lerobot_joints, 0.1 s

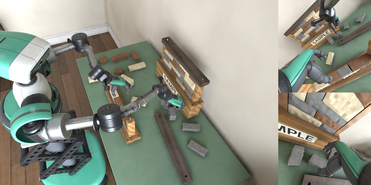R joints 106 22 -120 54 79 -52 63, 726 -212 901, -1 0 -100, 93 -36 -1, 64, tips 15 7 124, 24 86 126, 6 87 125, -10 40 66, -22 39 60. L joints 96 20 -83 113 53 -96 89, 452 -53 992, 0 -2 -100, -100 1 0, 65, tips 15 -7 125, 24 -86 126, 6 -87 125, -10 -41 64, -22 -40 58. Torso joints 237. Base. Camera 277 -719 1837, 25 58 -78, 92 -40 0
{"right_j1.pos": 105.8, "right_j2.pos": 21.8, "right_j3.pos": -120.2, "right_j4.pos": 53.7, "right_j5.pos": 79.2, "right_j6.pos": -52.3, "right_j7.pos": 63.2, "right_grip.pos": 67, "right_thumb_x.pos": 15.0, "right_thumb_y.pos": 7.2, "right_thumb_z.pos": 124.4, "right_index_x.pos": 23.8, "right_index_y.pos": 86.0, "right_index_z.pos": 125.5, "right_middle_x.pos": 5.9, "right_middle_y.pos": 86.7, "right_middle_z.pos": 125.4, "right_ring_x.pos": -9.9, "right_ring_y.pos": 40.2, "right_ring_z.pos": 65.8, "right_little_x.pos": -21.7, "right_little_y.pos": 39.0, "right_little_z.pos": 59.6, "left_j1.pos": 95.7, "left_j2.pos": 20.1, "left_j3.pos": -83.0, "left_j4.pos": 112.9, "left_j5.pos": 53.3, "left_j6.pos": -95.6, "left_j7.pos": 88.7, "left_grip.pos": 67, "left_thumb_x.pos": 14.9, "left_thumb_y.pos": -6.8, "left_thumb_z.pos": 124.6, "left_index_x.pos": 24.3, "left_index_y.pos": -86.2, "left_index_z.pos": 125.7, "left_middle_x.pos": 6.2, "left_middle_y.pos": -86.7, "left_middle_z.pos": 125.3, "left_ring_x.pos": -9.9, "left_ring_y.pos": -40.9, "left_ring_z.pos": 64.2, "left_little_x.pos": -21.6, "left_little_y.pos": -39.5, "left_little_z.pos": 58.4, "t1.pos": 236.9, "forward.pos": 0.0, "left.pos": 0.0, "turn_left.pos": 0.0}

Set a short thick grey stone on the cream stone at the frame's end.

{"right_j1.pos": 105.2, "right_j2.pos": 21.1, "right_j3.pos": -120.4, "right_j4.pos": 52.7, "right_j5.pos": 78.8, "right_j6.pos": -51.8, "right_j7.pos": 63.8, "right_grip.pos": 67, "right_thumb_x.pos": 15.0, "right_thumb_y.pos": 6.7, "right_thumb_z.pos": 124.4, "right_index_x.pos": 23.8, "right_index_y.pos": 86.1, "right_index_z.pos": 125.4, "right_middle_x.pos": 5.9, "right_middle_y.pos": 86.4, "right_middle_z.pos": 125.4, "right_ring_x.pos": -9.9, "right_ring_y.pos": 40.2, "right_ring_z.pos": 65.9, "right_little_x.pos": -21.5, "right_little_y.pos": 39.0, "right_little_z.pos": 59.7, "left_j1.pos": 96.1, "left_j2.pos": 29.6, "left_j3.pos": -80.3, "left_j4.pos": 118.5, "left_j5.pos": 56.6, "left_j6.pos": -95.3, "left_j7.pos": 84.4, "left_grip.pos": 67, "left_thumb_x.pos": 14.9, "left_thumb_y.pos": -7.0, "left_thumb_z.pos": 124.6, "left_index_x.pos": 24.3, "left_index_y.pos": -86.9, "left_index_z.pos": 125.7, "left_middle_x.pos": 6.1, "left_middle_y.pos": -86.8, "left_middle_z.pos": 125.3, "left_ring_x.pos": -9.9, "left_ring_y.pos": -40.9, "left_ring_z.pos": 65.0, "left_little_x.pos": -21.3, "left_little_y.pos": -39.5, "left_little_z.pos": 58.4, "t1.pos": 237.2, "forward.pos": 0.1, "left.pos": 0.1, "turn_left.pos": 0.0}
